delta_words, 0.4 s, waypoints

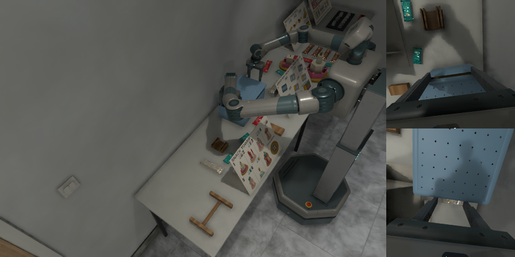R 330 1393 1634, 2 100 2, -81 1 59, 80. L 118 1393 1346, -2 100 -3, -81 0 59, 128. Base. Camera 1560, -8 76 64, 99 10 0

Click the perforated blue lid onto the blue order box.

R left 10 down 19 near 14 tipnear 1 ccw 1 tipleft 1 L right 6 down 18 away 8 tipaway 1 tipright 1 open 1 B500500500
